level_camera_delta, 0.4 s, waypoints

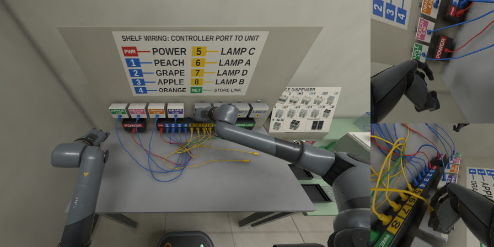R 95 455 522, 17 63 76, -99 8 15, 0, tips 15 34 108, 25 56 109, 6 45 63, -14 43 56. L -414 480 354, -52 81 27, -23 18 -96, 16, tips 17 -24 108, 26 -68 109, 6 -44 75, -13 -40 66. Base. Camera 622, 0 70 72, 100 0 0

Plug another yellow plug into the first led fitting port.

R499500498500500500500t506520487i499483489m500500500r500500500 L500501501500500500500t500501500i500501500m500500500r500500500 B500500500
